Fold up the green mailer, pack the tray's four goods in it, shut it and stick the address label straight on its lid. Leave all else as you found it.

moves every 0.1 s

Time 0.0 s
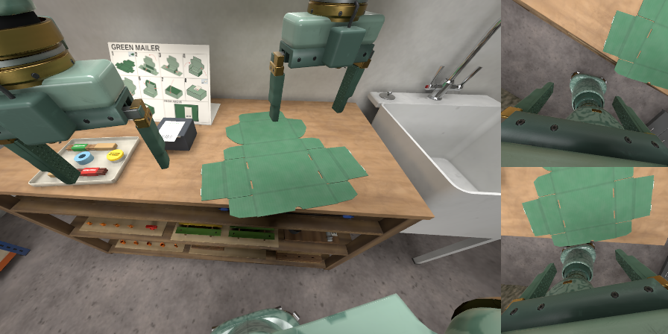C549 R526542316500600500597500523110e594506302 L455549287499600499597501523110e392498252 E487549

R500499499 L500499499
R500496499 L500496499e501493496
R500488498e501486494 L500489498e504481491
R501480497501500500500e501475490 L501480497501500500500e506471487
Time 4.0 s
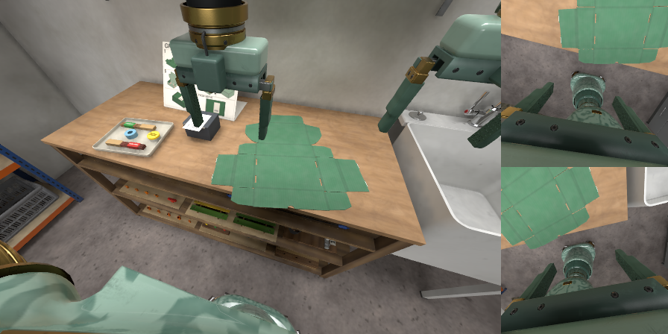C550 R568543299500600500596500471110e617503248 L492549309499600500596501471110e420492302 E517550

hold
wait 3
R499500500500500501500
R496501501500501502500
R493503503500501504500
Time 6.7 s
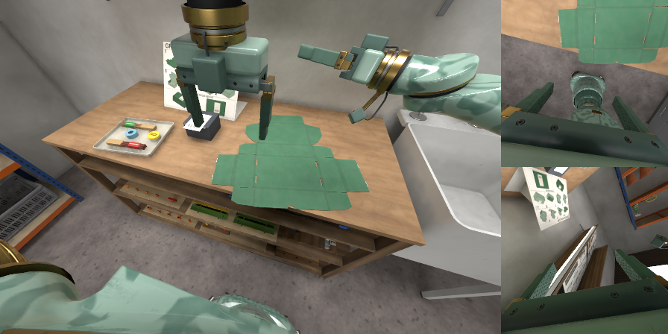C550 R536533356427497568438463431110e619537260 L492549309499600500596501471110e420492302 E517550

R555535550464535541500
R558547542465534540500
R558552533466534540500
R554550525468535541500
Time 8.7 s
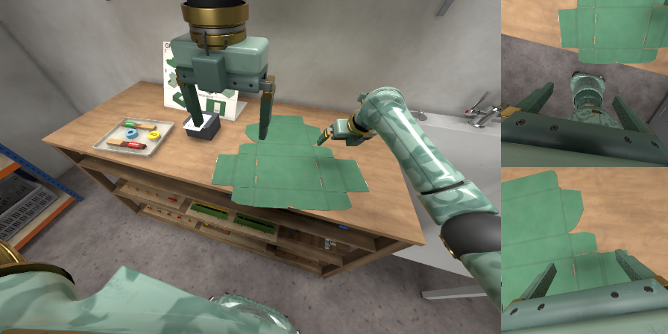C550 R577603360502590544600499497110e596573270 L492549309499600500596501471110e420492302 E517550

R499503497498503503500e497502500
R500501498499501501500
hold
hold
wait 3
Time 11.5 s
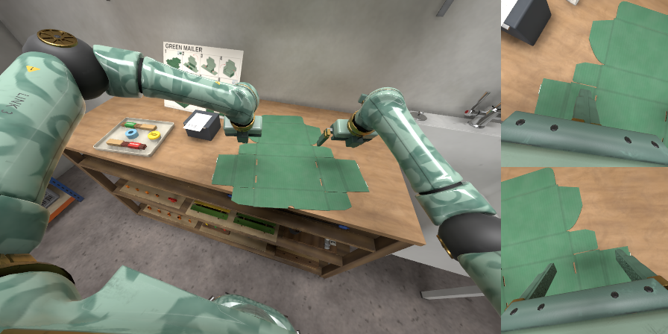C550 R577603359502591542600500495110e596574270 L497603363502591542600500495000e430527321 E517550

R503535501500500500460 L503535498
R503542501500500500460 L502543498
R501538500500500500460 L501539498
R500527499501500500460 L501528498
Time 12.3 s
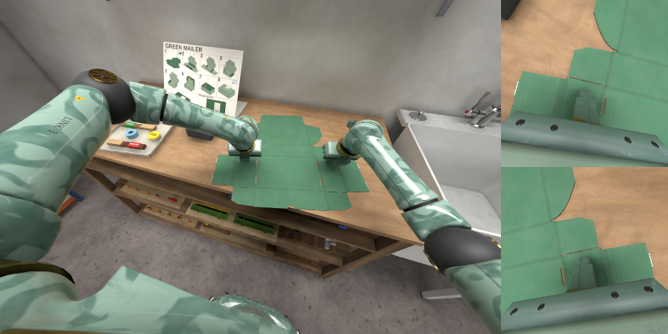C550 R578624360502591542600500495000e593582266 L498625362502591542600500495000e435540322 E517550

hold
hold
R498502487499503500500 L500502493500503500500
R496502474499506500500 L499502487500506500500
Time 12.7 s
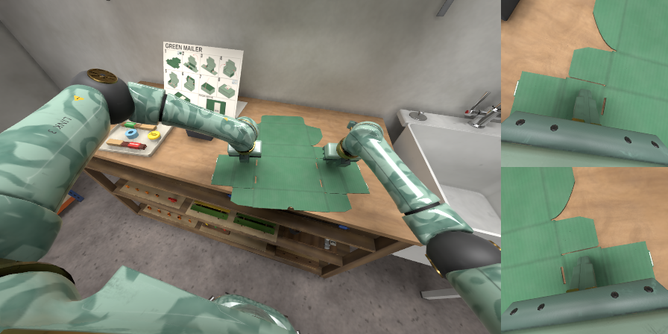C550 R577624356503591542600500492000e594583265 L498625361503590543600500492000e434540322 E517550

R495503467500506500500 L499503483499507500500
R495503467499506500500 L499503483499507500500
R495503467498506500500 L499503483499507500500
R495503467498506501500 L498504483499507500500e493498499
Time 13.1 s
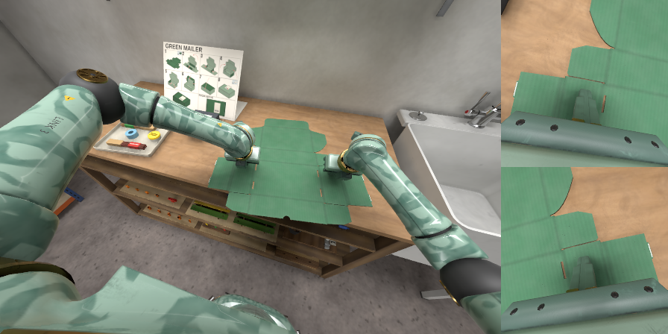C550 R575624343508590543599500483000e599589256 L497625355508590543598500482000e430540322 E517550

R495504467499507501500 L498504483499507500500
R495504467499507500500e509508482 L499504482498507501500
R494504467498506500500 L498505482498507501500
R495505467498506501500 L499505484499506500500
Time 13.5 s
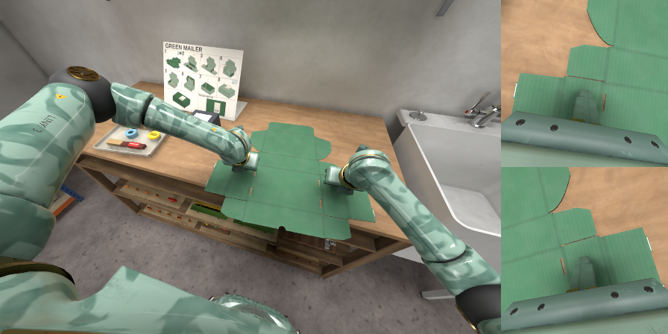C550 R573624330511590543597500474000e603592247 L497624348512590542596500472000e427539321 E517550

R495505467498506501500 L499505485499506500500
R495505468497506500500 L498505486498505500500
R496505472497505500500 L498505488498504501500
R497505478498504500500 L498506490498503501500
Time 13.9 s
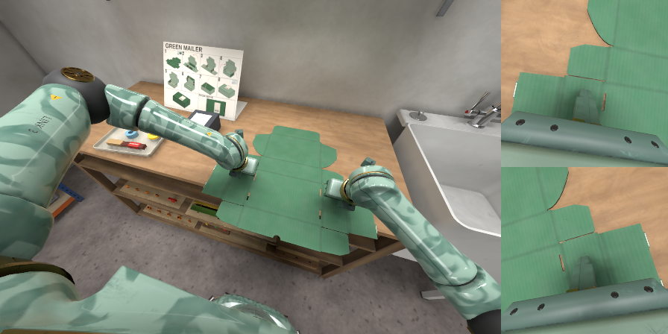C550 R571624318515590542594500466000e605595241 L497624344515590541594500466000e425539321 E517550

R499505487
L499505496
hold
hold
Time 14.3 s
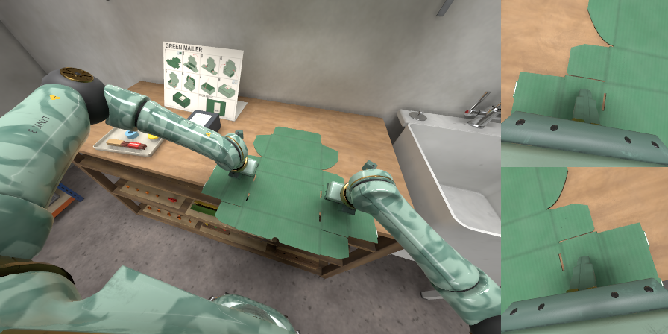C550 R571624316515590541594500465000e606595239 L497624343515590541594500465000e425539321 E517550

R501498498 L499499497
R502490498498500501500 L500492494
R505473501499500505500 L509485481
R508461504500499510500 L519483465500499500540
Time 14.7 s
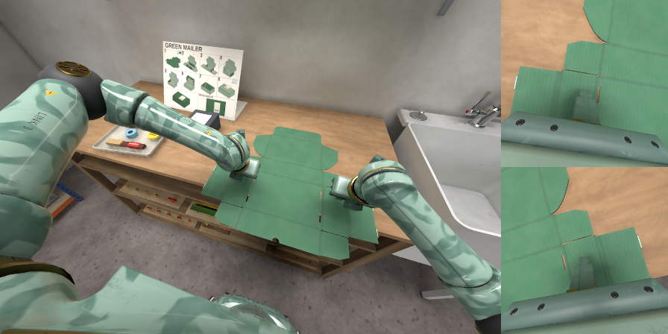C550 R572616316510591540594505466000e607593240 L499620337515591540594500465003e426537321 E517550

R509461505500497518500 L524489456500498500540e532490505
R509465505500495524500 L525497454500498500540
R509466508501495527500 L526501451500498500540
R509469512502495528500 L525502452500498500500
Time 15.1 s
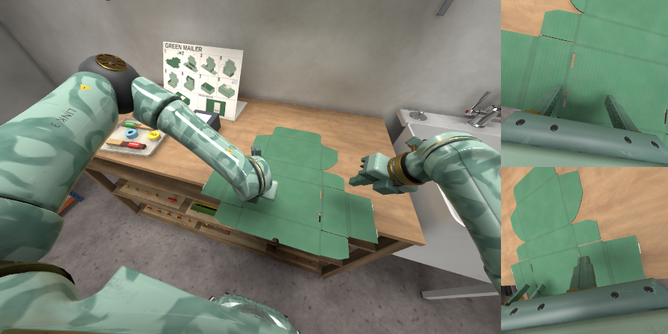C550 R576601320475588540588538471000e614586239 L510619317514590540595500468080e441535323 E517550

R510477519502495528500e499500502 L525502452
R512485526501495528500e492503511 L525502452499498500500
R512491530501495528500e488502518 L526507454
R512493531502495528500e486499523 L526512458500499500500
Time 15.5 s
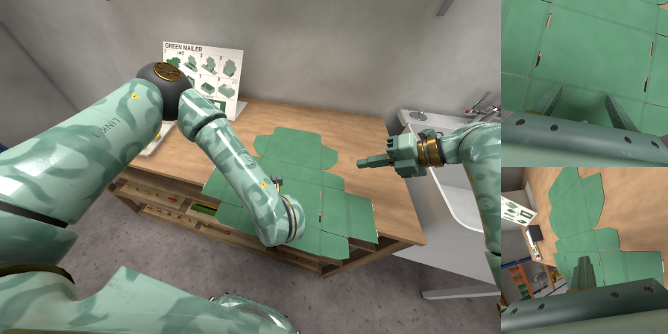C550 R581595331438569537566572478000e612586243 L521621297512591540596500471080e464537320 E517550

R512496531502496527500e484494529 L516513475500499500500
R511497530501496525500e484488533 L505513491
R505498519500498515500 L499514500
R500500506500500505500 L499515501
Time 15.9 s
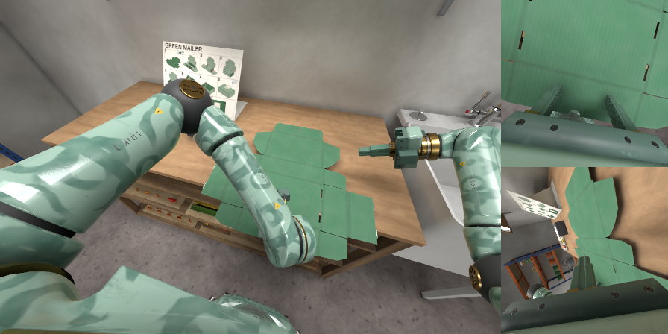C550 R584594341418547534543588482000e607582254 L524627293512591540596500471080e473542316 E517550

L500515501
R500503499500500500500 L500514502
R499518500501498503500 L500513504
R498534502503497506500 L500512504
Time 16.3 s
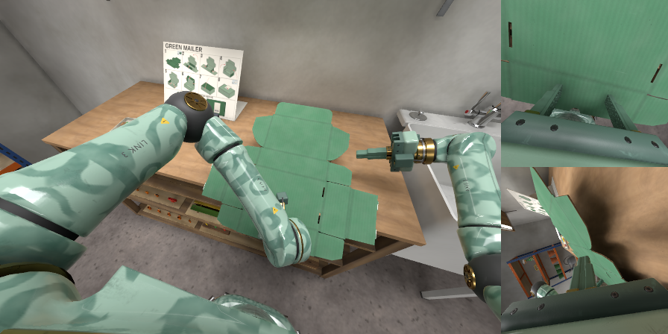C550 R584599341416543533540590484000e605583255 L524633294512591540596500471080e473547317 E517550

R495540503503498507500 L500507503
R490538505503499506500
R481525509
R473510513
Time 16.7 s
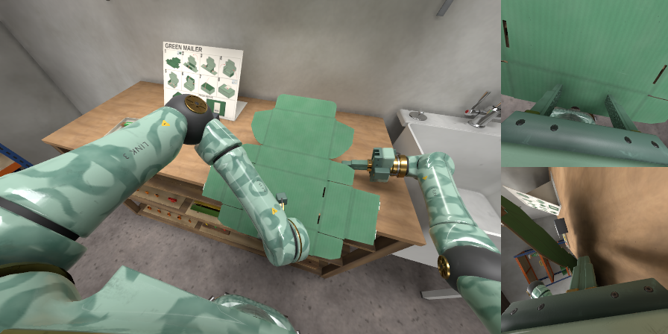C550 R578612344412535533533594488000e599585259 L524634294512591540596500471080e472548317 E517550

R470502515
R472500515
R482499510
hold
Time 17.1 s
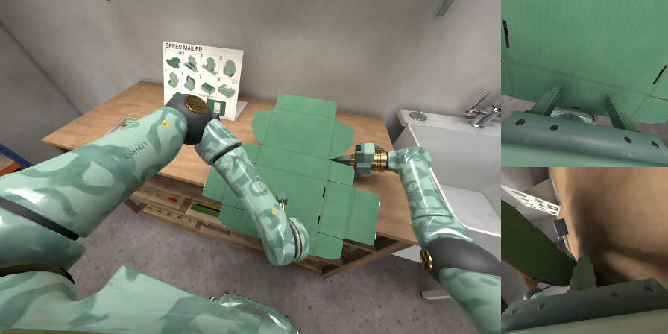C550 R568612349413536533534593488000e593585263 L524634294513591540596500471080e472548317 E517550

hold
hold
L500494498
R499500500 L499488495
R498498502 L499482495
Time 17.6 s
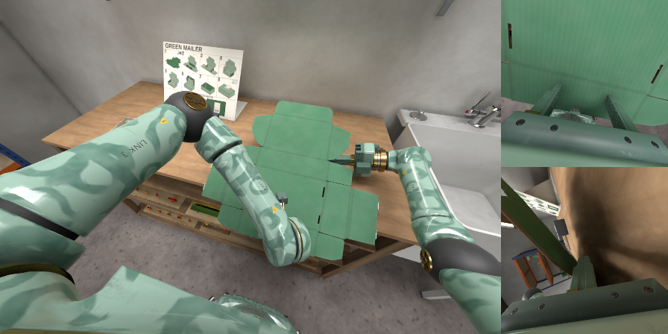C550 R568612349413536533534593488000e593586263 L524632294512591540596500471080e472546317 E517550

R497497505499500499500 L500479499
R498497504 L505479516503500499500
L510479534507500498500
L512481543508500498500
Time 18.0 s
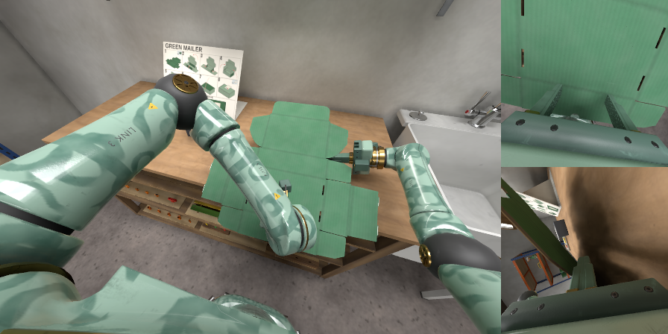C550 R568611351413537532535593487000e592584265 L526623300514588545596500471080e470539318 E517550

L513483545508500498500
L514485546509500498500
L512489542509500497500
L507501526509500497500
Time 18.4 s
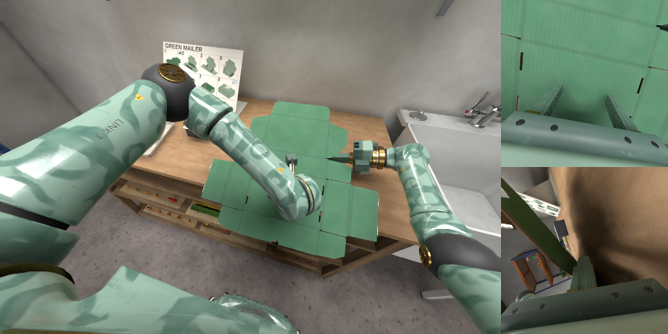C550 R568612351413537533535593487000e592584264 L532617320516582555596500471080e466537319 E517550

L502513509509500497500
L500515501509500497500
L500511500509500498500e507517497
L500513500506500499500e502520498
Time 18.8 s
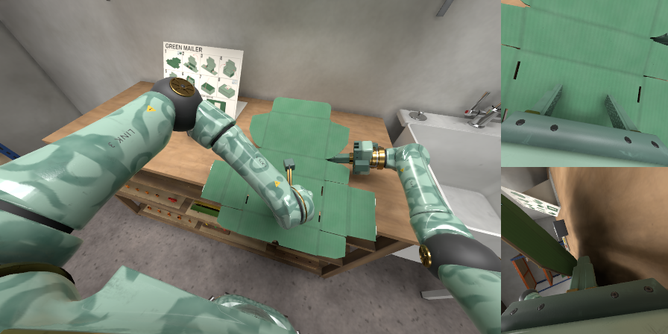C550 R568612351413537533535593487000e593584265 L533621323520572566596500472080e468543319 E517550

R499497501501500501500 L500517500502500500500e499522499
R500485504503500507500 L500518500e497521499
R500472506505500514500 L499518499e496519499
R497462496506500515500 L499516498
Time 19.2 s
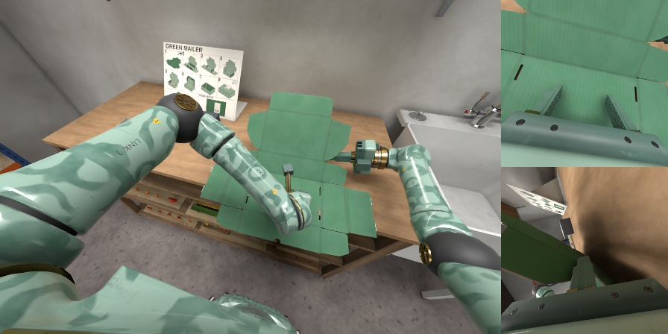C550 R568607351410528534526596490000e592583266 L533623324520569570596500472080e467549319 E517550

R493463480505500512500
R490473465503499509500
R488485460
R488499462499498499500
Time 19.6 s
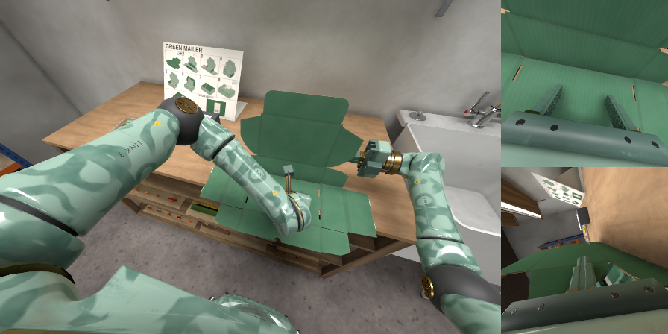C550 R564596339407515535514599495000e595596251 L533624324521569569596500471080e467550319 E517550

R489510468498498495500 L498511498
R493510481498499496500
hold
hold
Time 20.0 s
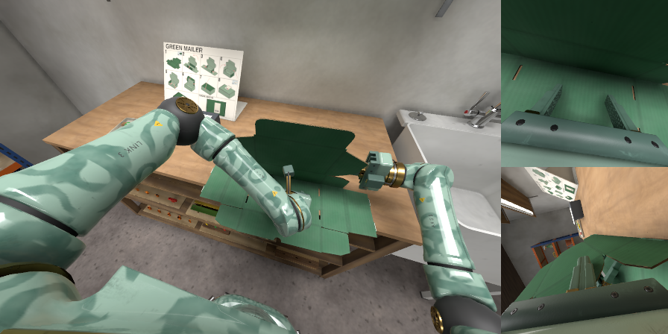C550 R561598330408521534519598493000e596601242 L533624324521569569596500471080e467550319 E517550

R500501501500499500500
R499503501500499499500
R496513498498496493500
R493524495495494487500e501498504
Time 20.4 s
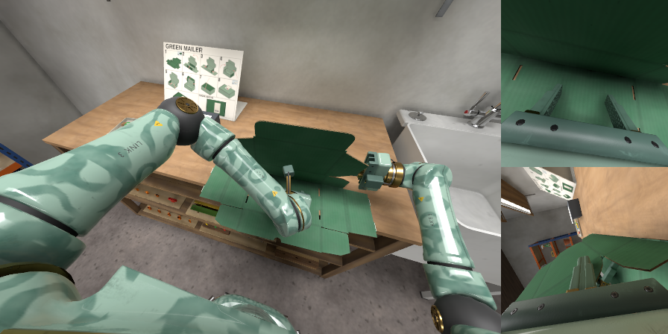C550 R560600330408524531523597493000e597600243 L533624324521569569596500471080e467550319 E517550

R494527494495496485500
R496525493495498485500
R497522490495500486500
R497519489496500488500
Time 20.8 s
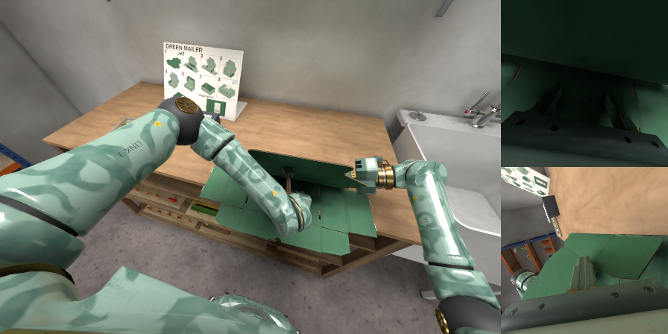C550 R559610326415545525544589487000e598600242 L533624324521569569596500471080e467550319 E517550

R499513493497500493500
R502508500
R507503509499502498500
R513500518499504498500
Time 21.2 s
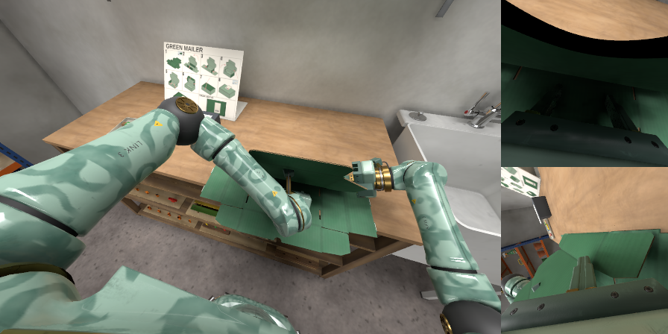C550 R559611325418551526548586485000e599600241 L533624324521569569596500471080e468550319 E517550

R522502521499507497500
R529506519499510496500
R530508510499510497500
R528508502500508499500e503502492
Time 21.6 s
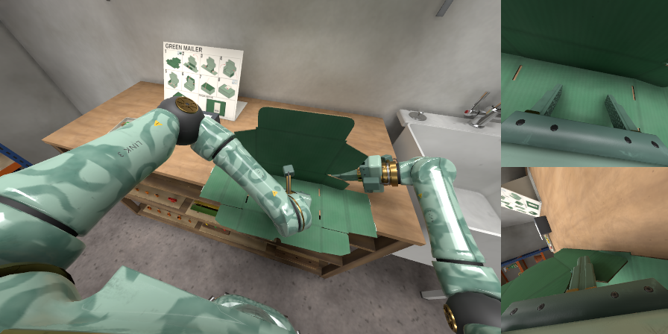C550 R569613332423554534550584478000e601597243 L533624324521569569596500471080e467550319 E517550

R527509499500508500500
R524509496500507500500
R511503487
R495498478
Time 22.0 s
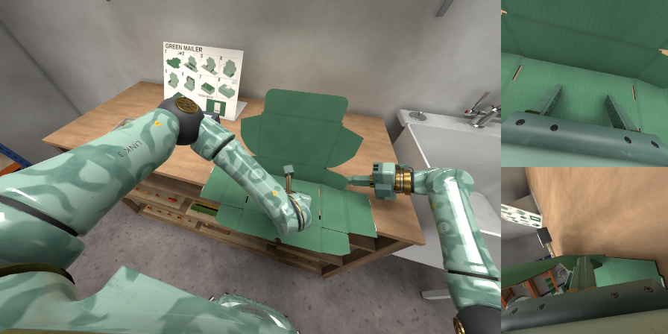C550 R578616329427554541547584474000e602599237 L533624324521569569596500471080e467550319 E517550

R481494476
R472493480500500500500
R465492490e490510491 L497512499492500503500
R461494501e485509503 L497512500486500504500
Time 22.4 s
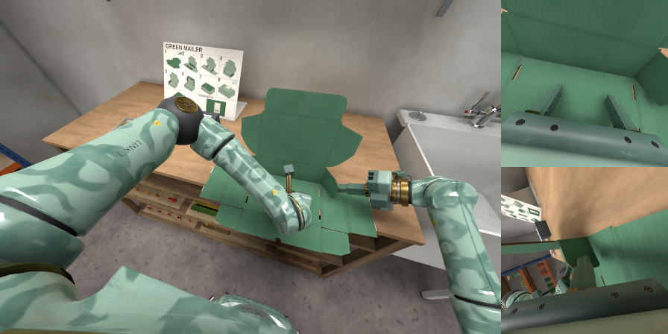C550 R567613321427554542548584473000e601603229 L533624324520571567596500471080e467550319 E517550

R463496513e483506514 L497513500483500504500
R470499521e483503521 L497513500484500504500
R477503525e483501524 L497513500484500504500
R483506526 L497513500484500503500
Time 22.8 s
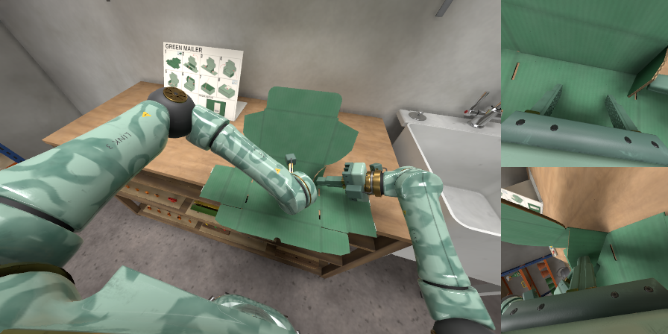C550 R554613328427554541547584474000e594605237 L533624324516584551596500471080e463546320 E517550

R489507522 L497513500484499503500
R494506515 L497513500484499503500
R499502506 L498513500484499502500
R503498497 L498512499485499502500
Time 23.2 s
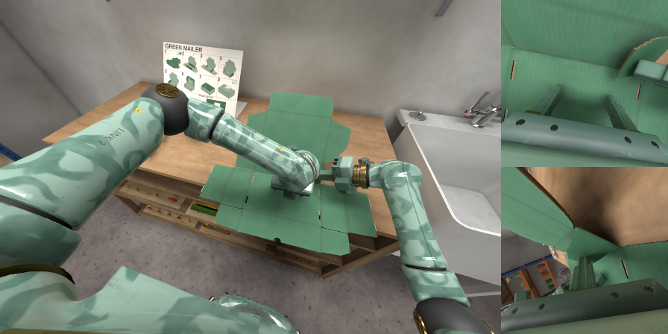C550 R551615334427554541547584474000e590604242 L533625324510594532596499471080e461545321 E517550

R512495481 L498512499490500500500
R521493465
R531492458e525499461
R535493456500500501500e524497457
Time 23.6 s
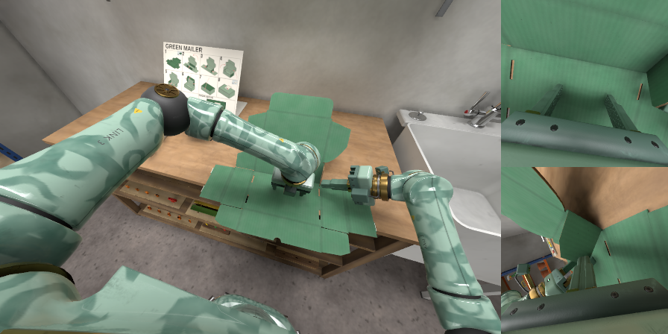C550 R559612322427554542547584474000e598604230 L533625325509596525596499471080e461546321 E517550

R518496451502500504500e512503447
R496499444505501508500e495510437
R485501442507502511500e478513431
R482502441508502514500e466510428
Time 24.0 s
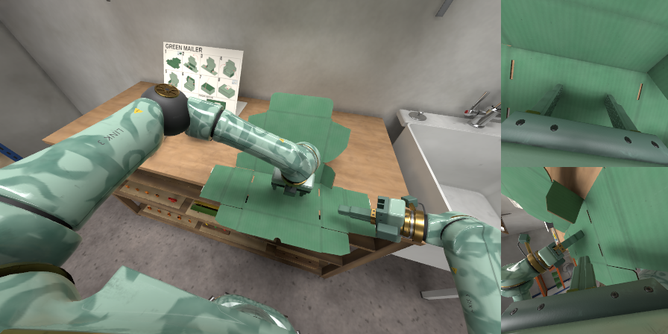C550 R561611298423543547538590478000e597608203 L533625324509596526596499471079e461546321 E517550

R482502443509502515500e458504430
R482503445509503515500e452498435
R481514450509503515500e446495444
R481527460509502515500e447494462
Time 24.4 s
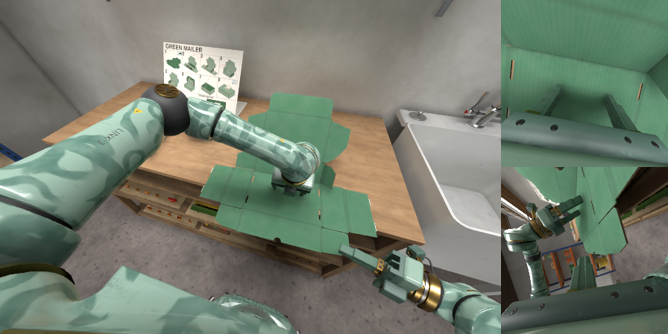C550 R554613275419519555516598490000e577607176 L533625325509596526596499471079e461546321 E517550

R482543478508502513500e455501487
R484551499507502511500e468510512
R493539527504501506500e489518534
R502519545e505518544
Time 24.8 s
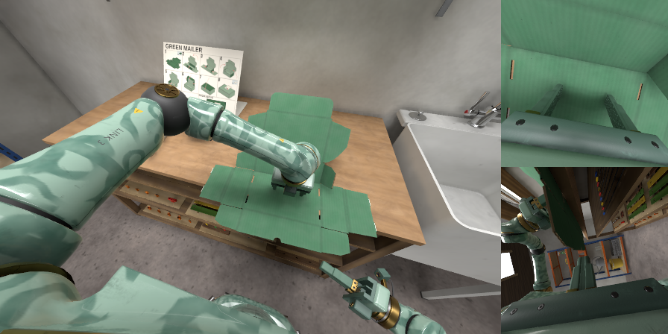C550 R548630274419499558500600501000e563611179 L533625324509596526596499471079e461546321 E517550

R504506534
R501502513
hold
hold
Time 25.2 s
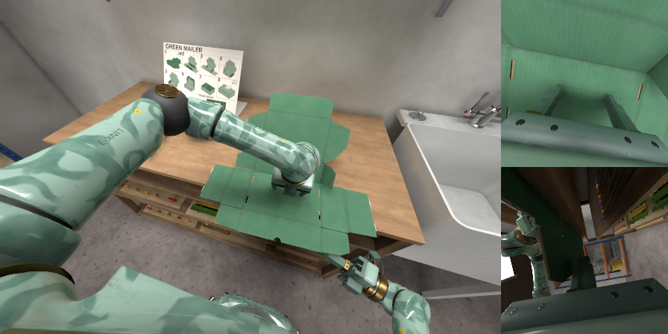C550 R549632282418500558500600500000e565614187 L533625325509596526596499471080e461546321 E517550

hold
hold
R500501501
R500501502
R500501502
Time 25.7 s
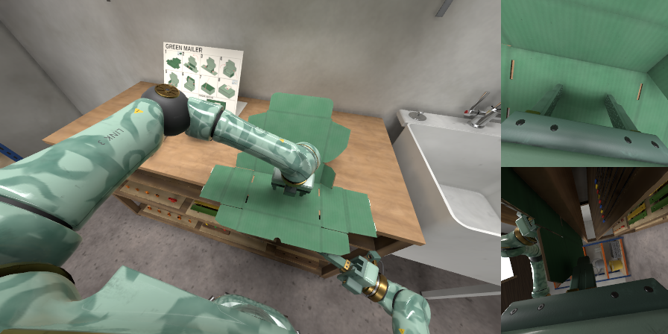C550 R549632282419500558500600500000e565614187 L533625325509596526596499471080e461546321 E517550

hold
hold
R499489497
R498478495499500499500
R499473498497499497500
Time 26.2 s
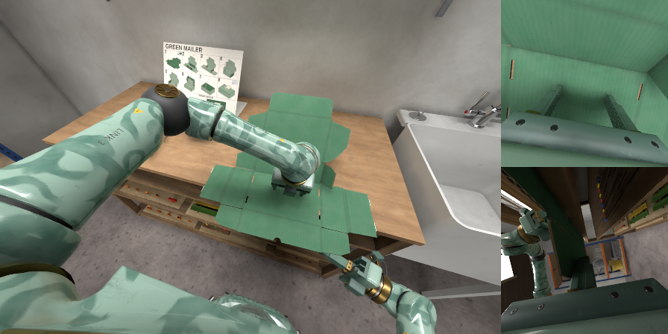C550 R549628281419501558501600499000e565613184 L533625325509596526596499471080e461546321 E517550

R500473503496498495500
R502473509495497492500e520499504
R503473514494496490500e528500514
R504476520493494488500e539499525
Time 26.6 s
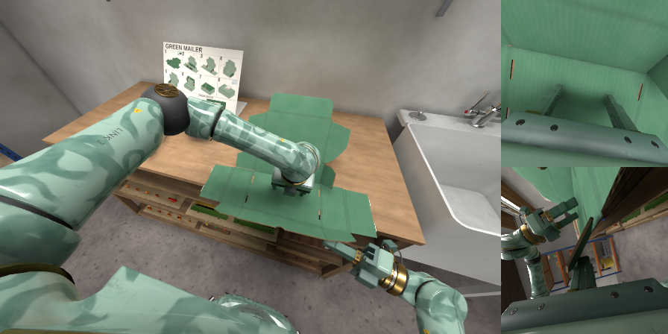C550 R549617284417517554514599491000e574612185 L533625324508596526596499471080e461546321 E517550

R505481525492493487500e545497536
R505487527492492486500e545494544
R504492526492491485500e540490547
R505499526493491485500
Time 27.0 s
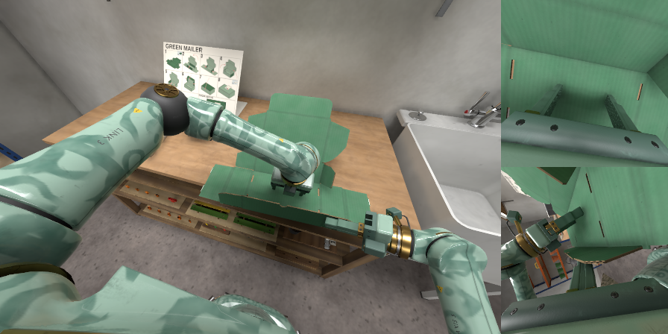C550 R552612294418542540538591481000e594609203 L533625325508596526596499471080e461546321 E517550

R506505525494491486500
R505510522495492487500
R505510519496494489500
R499498494501502504500 L500500501500500500500
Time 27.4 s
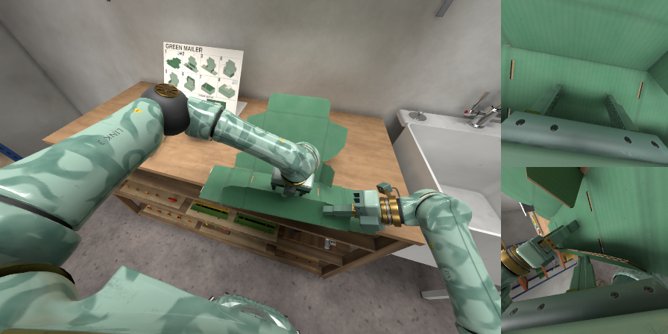C550 R554614303424560526557580480000e603604220 L533625325508596526596500472080e461546321 E517550

R497494488
hold
hold
L500501500
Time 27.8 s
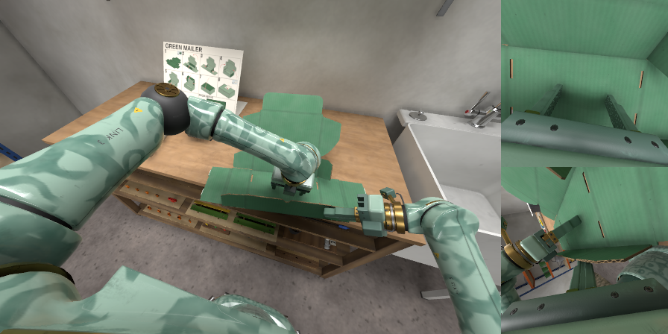C550 R553613299421554530550584480000e602605214 L533625325508596526596500472080e461545320 E517550

hold
hold
hold
R505501495504503507500e488508483
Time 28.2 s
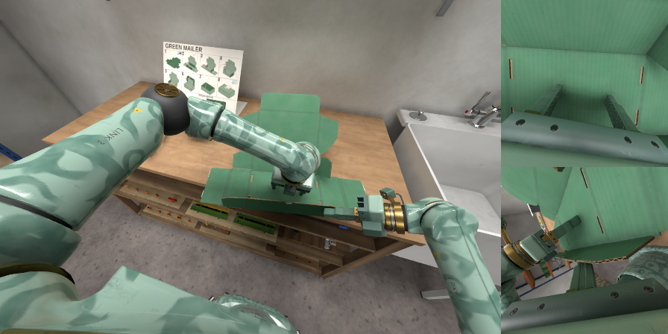C550 R553613299421554530550584480000e601605214 L533625325508596526596500472080e461545320 E517550

R510503489507506515500e477513468
R507507483509508517500
R501511482508509516500 L500500500499499500500
R499514484507509514500 L499499506496491500500
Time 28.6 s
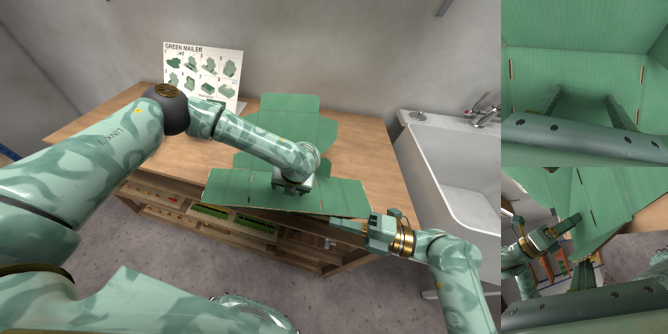C550 R555615293415530544527595486000e590611199 L533625325507596526596500472080e461545320 E517550

R499515487507508512500 L499497513493484500500
R499510492504504507500 L499499513493485500500
R499504497501501503500 L499503510495489501500
L499506505
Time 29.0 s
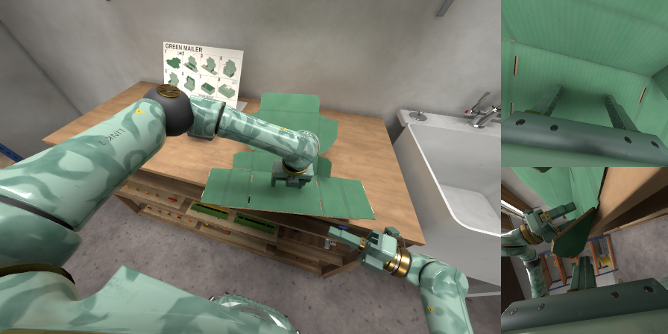C550 R555619290416517551514599491000e581613192 L533625330502598518600499492080e463546320 E517550

R499500499500500500500 L499507501
R495499495500502500500 L499508496500504499500
R491499490500503501500 L499508492500508499500
R488499488501503501500e480501483 L498508489499510499500
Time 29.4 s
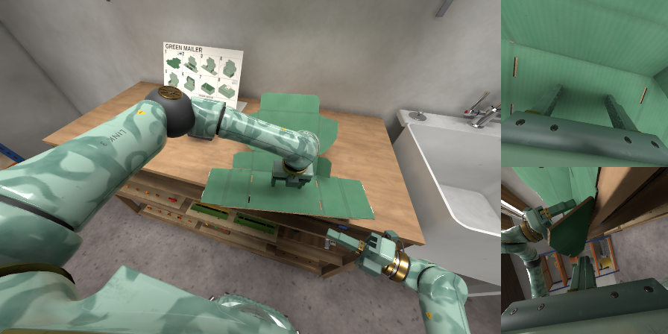C550 R553619288417516553514599491000e578612189 L532625329502598518599500489080e463546320 E517550

R488499487501504501500 L498508487499510499500
R488499487501504501500 L498508486499510499500
R489499488501503501500 L499508487499510499500
R493499493501502501500 L499508490
